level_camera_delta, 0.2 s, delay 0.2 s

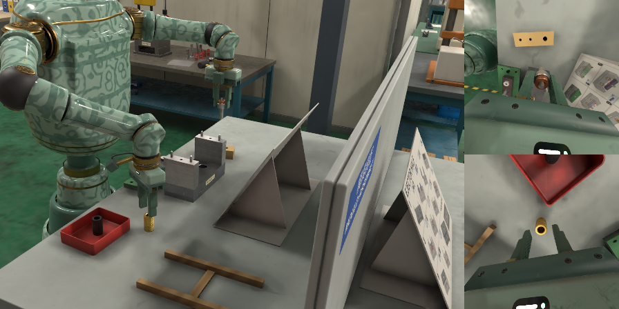R -184 620 1024, 0 100 0, -59 0 81, 42. L -9 471 1460, 0 100 0, 91 0 -41, 29. Base. Camera 687, 2 41 91, 100 -5 0

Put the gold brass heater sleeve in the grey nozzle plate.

R502525500 L500500500500500500486 B500500500
